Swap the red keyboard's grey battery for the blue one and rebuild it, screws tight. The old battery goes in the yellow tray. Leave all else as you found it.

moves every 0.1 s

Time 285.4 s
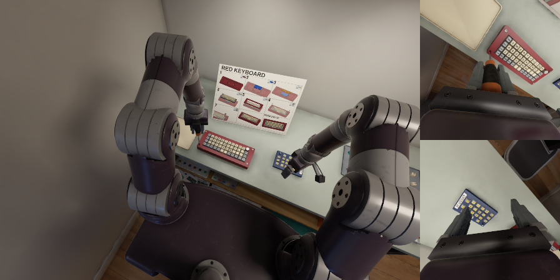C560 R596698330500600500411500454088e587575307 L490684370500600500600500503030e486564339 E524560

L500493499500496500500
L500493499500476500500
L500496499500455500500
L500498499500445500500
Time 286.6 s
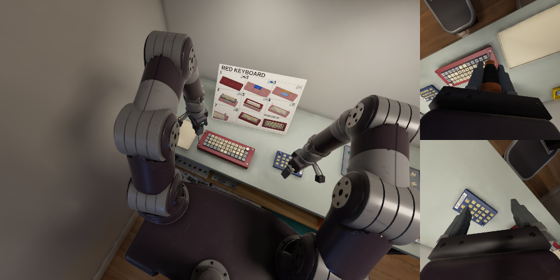C560 R596698330500600500411500454088e587575307 L491682370500600500437500578030e486563338 E524560

L500499499500443500500
L500499499500443500500
L500499499500443500500
L500499499500443500500
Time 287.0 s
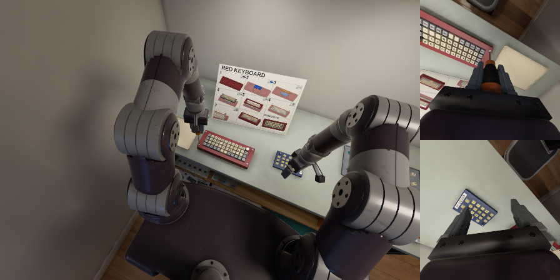C560 R596698330500600500411500454088e587575307 L491682370500600500400500502030e486563338 E524560

L499499499501443500500
L499499499501443500500
L500499499500443500500
L500499499500443500500
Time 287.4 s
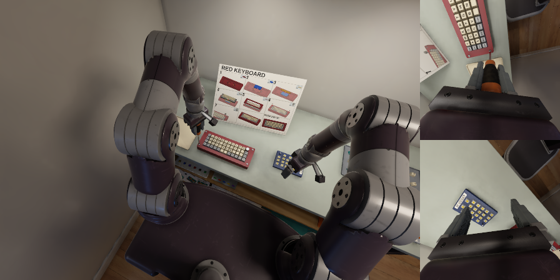C560 R596698330500600500411500454088e587575307 L491682370500600500434500425030e486563338 E524560

L500499499500443500500
L500498499500443500500
L500499499500447500500
L500503499501468500500
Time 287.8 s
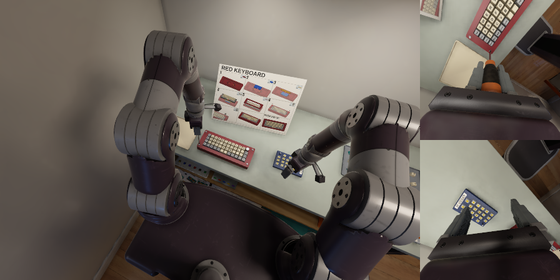C560 R596698330500600500411500454088e587575307 L491682370500600500508500400030e485563338 E524560

L499507499501493500500
L500505499500522500500
L500501499500545500500
L500501499500556500500
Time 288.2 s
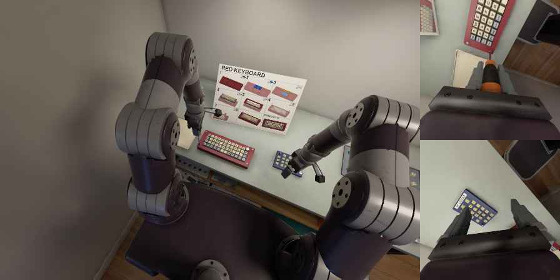C560 R596698331500600500411500454088e587575307 L490684371500600500467500406030e486565339 E524560

L500501499500558500500
L500501499500558500500
L500501498500558500500
L500501498500558500500
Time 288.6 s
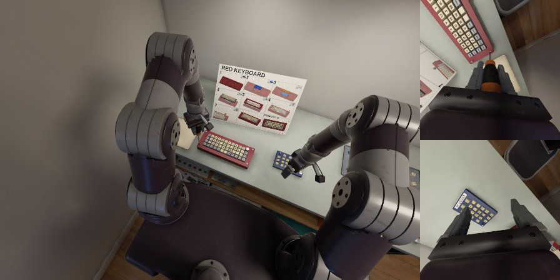C560 R596698331500600500411500454088e587575307 L491684370500600500406500465030e486564339 E524560

L499501499500558500500
L499501499500558500500
L500501499500558500500
L500501499500558501500
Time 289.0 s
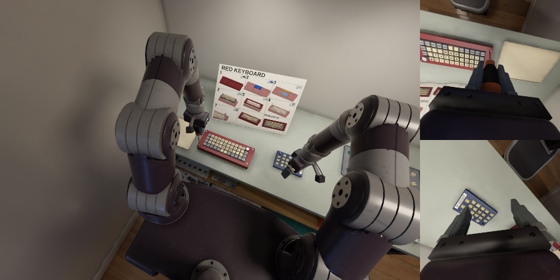C560 R596698331500600500411500454088e588575307 L491684371500600500413500549030e486564339 E524560

L500501498501558500500
L499501498501558500500
L499501499500558500500
L499501499500558500500
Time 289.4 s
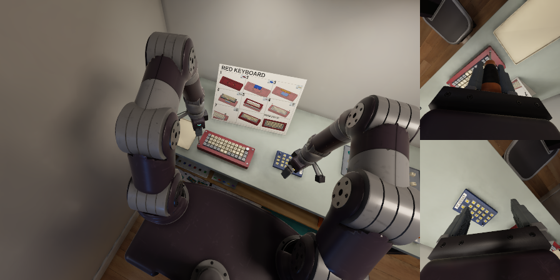C560 R596698331500600500411500454088e588575307 L491684370500600500482500598030e486564339 E524560

L499501499501558500500
L500501499501558501500
L500501499501558501500
L499501499500558500500
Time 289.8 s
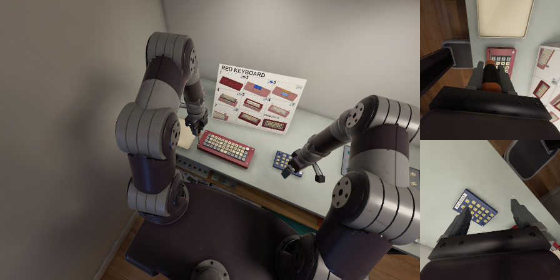C560 R596698331500600500411500454088e587575307 L491684370500600500564500577030e486564339 E524560

L499501500500558499500
L499501500500558500500
L500501499501554500500
L500501499501534500500
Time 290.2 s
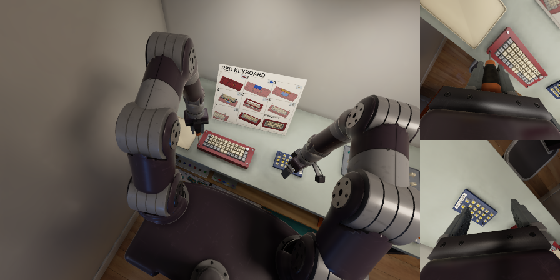C560 R596698331500600500411500454088e587575307 L490684370500600500600500509030e486564340 E524560

L500501499501513500500
hold
hold
L499497499
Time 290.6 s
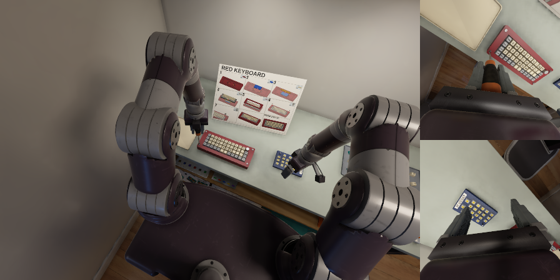C560 R596698331500600500411500454088e588575307 L491684370500600500600500503030e486564339 E524560

L499493499500496500500
L500493499500476500500
L500496499500455500500
L500499498500445500500
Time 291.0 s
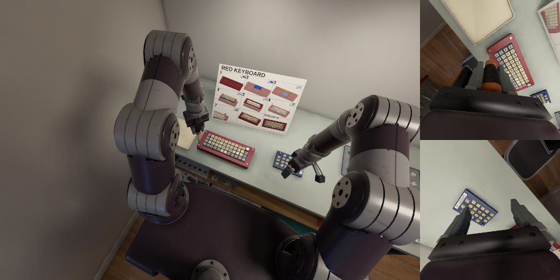C560 R596697330500600500411500454088e587575307 L490682370500600500588500548030e485563338 E524560

L500499498500443500500
L500499499500443500500
L500499499500444500500
L500499499500443500500
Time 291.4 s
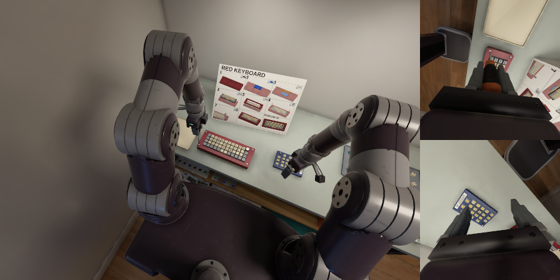C560 R596698330500600500411500454088e587575307 L490682370500600500520500598030e485563338 E524560

L501499499500443500500
L501499499500443500500
L500499499500443500500
L500499499500443500500
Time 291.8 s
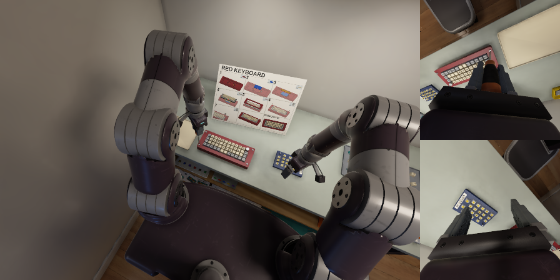C560 R596698330500600500411500454088e587575307 L491682370500600500437500578030e486563338 E524560

L500499499500443500500
L500499499500443500500
L500499499500443500500
L499499499500443500500
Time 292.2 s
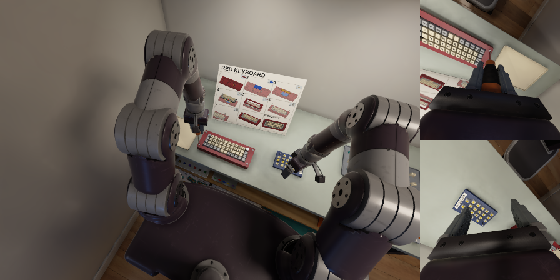C560 R596698330500600500411500454088e587575307 L491682370500600500400500502030e486563338 E524560

L499499499500444500500
Re500501501 L500499499500443500500e499502497
L500499499500443500500
L500498499501443500500
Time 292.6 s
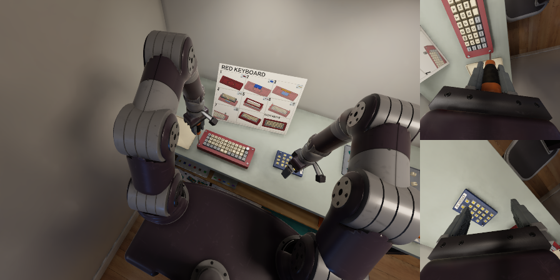C560 R596697330500600500411500454088e587574307 L491681370500600500434500425030e485563338 E524560

L500498499501443500500
L499499499500443500500
L499500499500447500500
L500503499500467500500
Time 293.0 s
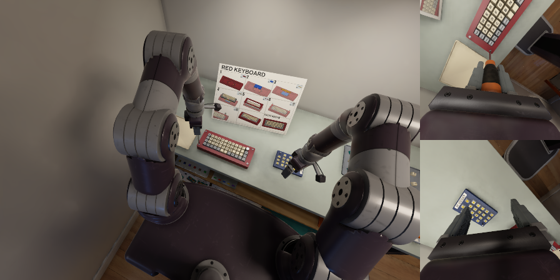C560 R596697330500600500411500454088e588574307 L490682370500600500508500400030e485563338 E524560

L500507499500493500500
L500505499501522500500
L500501499501545500500
L500501499500556500500
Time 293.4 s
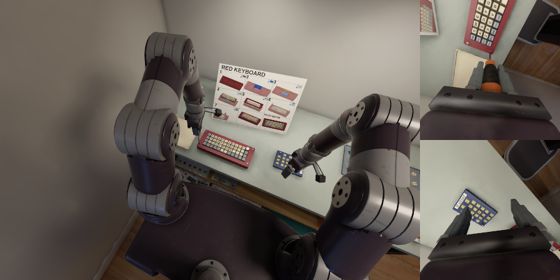C560 R596697331500600500411500454088e587574308 L490683371500600500467500406030e486564339 E524560

L500501499500558500500
L500501499500558500500
L500501499500558500500
L500501499500558500500
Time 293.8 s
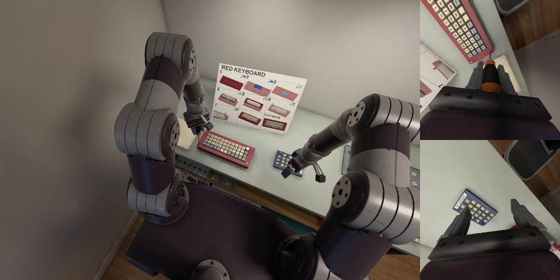C560 R596697331500600500411500454088e587574307 L491683371500600500406500465030e486564339 E524560

L500501498500558500500
L499501498500558500500
L499501498500558500500
L499501499500558500500
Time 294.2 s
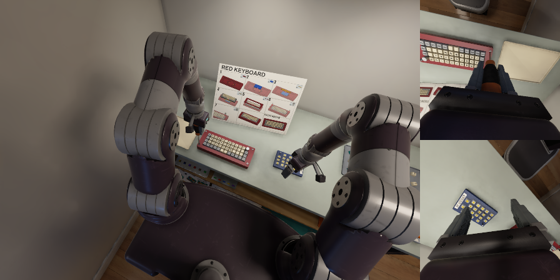C560 R596697331500600500411500454088e588574307 L491683370501600500413500549030e486564339 E524560

L500501499500558501500
L500501498501558501500
L499501498501558500500
L499501499500558500500
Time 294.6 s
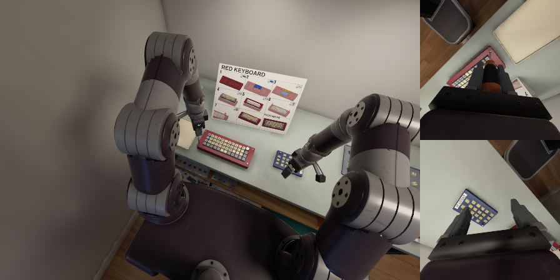C560 R596697331500600500411500454088e587574307 L491683370500600500482500598030e486564339 E524560

L499501499500558500500
L499501499500558500500
L499501499501558500500
L499501499501558500500
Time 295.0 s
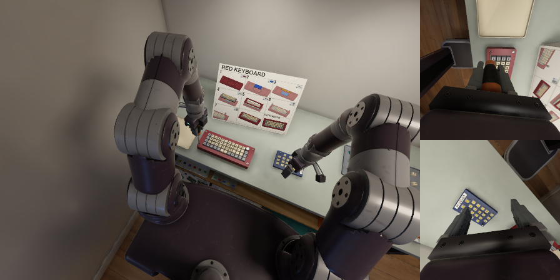C560 R596697331500600500411500454088e587574307 L490683370500600500564500577030e485564339 E524560

L500501499501558500500
L500501500501558500500
L500501500500554500500
L500501500500534500500
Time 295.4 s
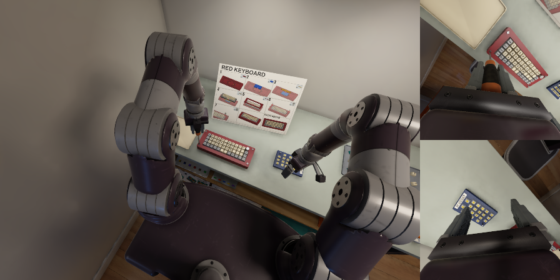C560 R596697331500600500411500454088e588574307 L490683370500600499600500508030e486564339 E524560

hold
hold
hold
L499497499
L499493499501497500500
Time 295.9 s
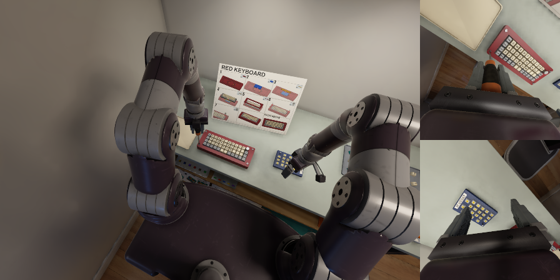C560 R596697330500600500411500454088e588574307 L490683370500600500600500504030e485564339 E524560

L500493499501478500500
L500496498500458500500
L500498498500450500500
L500499499500448500500
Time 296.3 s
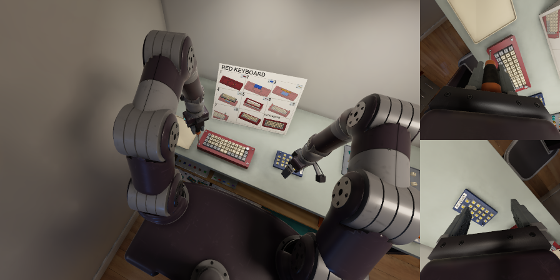C560 R596697330500600500411500454088e587574307 L490682370500600500584500554030e485563338 E524560

L501499499500447500500
L501499499500447500500
L500499499500448500500
L500499499500448500500
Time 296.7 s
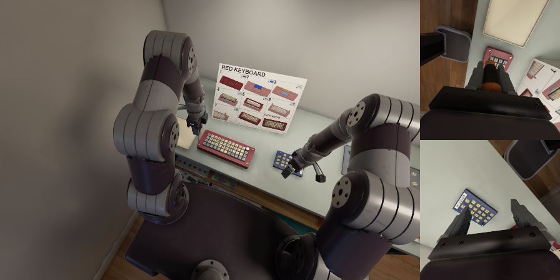C560 R596697330500600500411500454088e587574307 L491682370500600500520500598030e485563338 E524560

L500499499500447500500
L500499499500447500500
L500499499500448500500
L500499499500448500500
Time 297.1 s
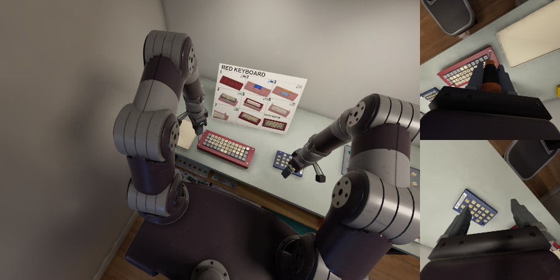C560 R596697330500600500411500454088e588574307 L491682370500600500443500582030e486563338 E524560

L500499499500447500500
L500499499500447500500
L500499499500447500500
L500499499500451500500
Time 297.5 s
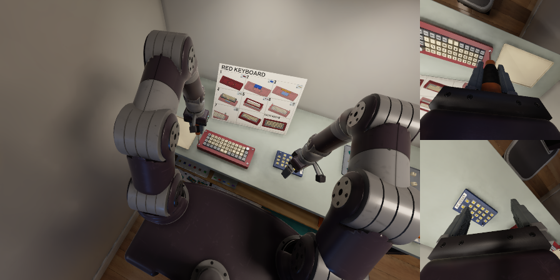C560 R596697330500600500411500454088e587574307 L491682370500600500401500515030e486563338 E524560

L500503499500470500500
L500507499500493500500
L500505499501521500500
L500501498500543500500
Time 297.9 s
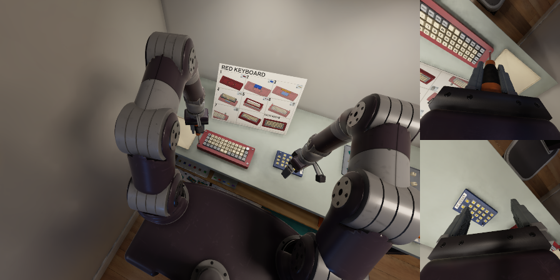C560 R596697330500600500411500454088e587574307 L491683370500600500400500502030e486564339 E524560

L500501499500551500500
L500501499500553500500
L499501499500554500500
L499501499500554500500
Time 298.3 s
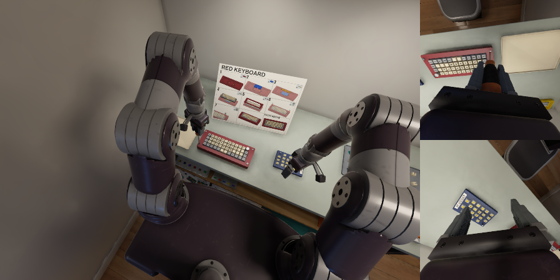C560 R596697331500600500411500454088e587574307 L491683370500600500431500573030e486564339 E524560

L499501498500553500500
L499501498500553500500
L499501499500554500500
L500501499500554500500
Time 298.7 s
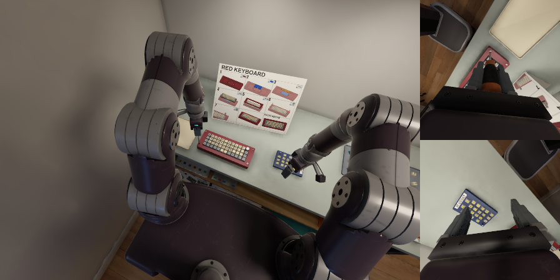C560 R596697331500600500411500454088e587574307 L491683370500600500504500600030e486564339 E524560

L500501499501554500500
L499501499501554500500
L499501499500554500500
L499501499500551500500
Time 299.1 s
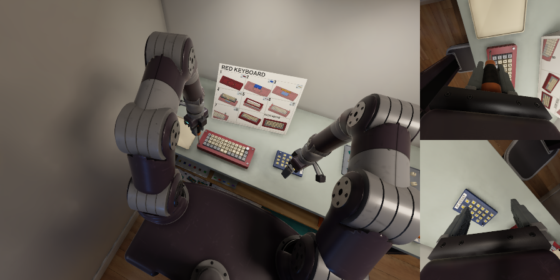C560 R596697331500600500411500454088e588574307 L490683370500600500575500567030e486564339 E524560

L500501499501532500500
L500501499501512500500
L500501499500504500500
hold
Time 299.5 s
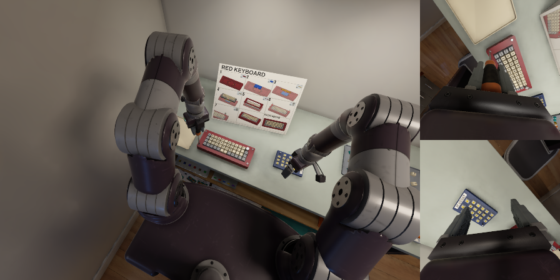C560 R596697331500600500411500454088e587574307 L490683370500600500589500545030e486564339 E524560

hold
L499498499500500500500
L499494499500497500500
L500485499500497500500
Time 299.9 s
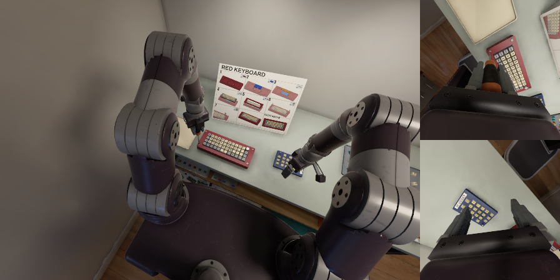C560 R596697330500600500411500454088e587574307 L490683370500600500589500546030e485563338 E524560

L501479499500496500500
L501481501500484500500
L502487504500469500500
L504493506500458500500
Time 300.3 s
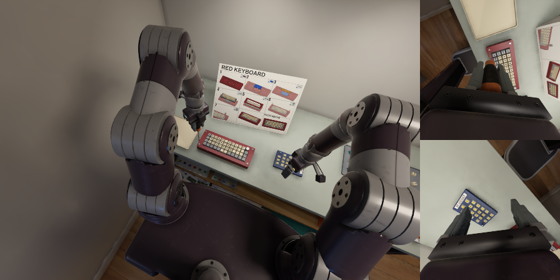C560 R596697330500600500411500454088e588574307 L491675372500600500574500568030e485559335 E524560

L504497508500452500500
L504499508500450500500
L504500507500449500500
L504500506500449500500
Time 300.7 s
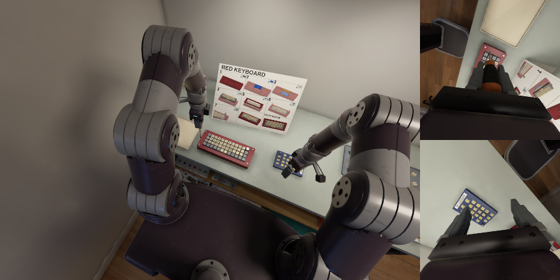C560 R596697330500600500411500454088e587574307 L493675375500600500507500600030e486560337 E524560

L504499507500449500500
L504499508500449500500
L504499508500448500500
L504499507501448500500
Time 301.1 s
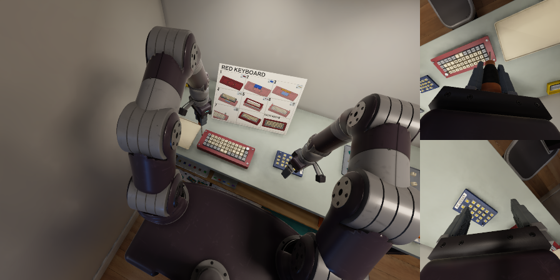C560 R596697330500600500411500454088e587574307 L494675379500600500435500576030e487562339 E524560

L504499507501449500500
L504499507500449500500
L504500507500449499500
L504500508501449500500
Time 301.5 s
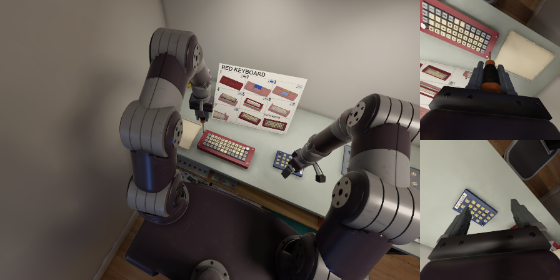C560 R596697330500600500411500454088e587574307 L496675383500600500400500507030e488563340 E524560

L504499508500449500500
L504499507500449500500
L504499507501449500500
L504499506501453500500
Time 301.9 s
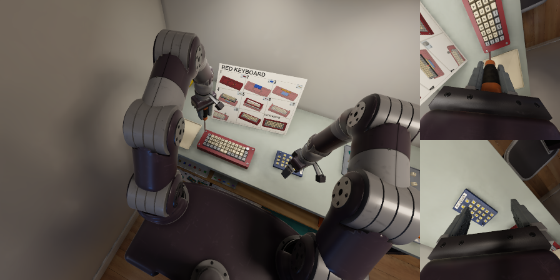C560 R596697330500600500411500454088e587574307 L498676386500600500424500435030e489565342 E524560

L503499505500458499500
L502499504500468499500
L501499503500478500500
L501499501501487500500
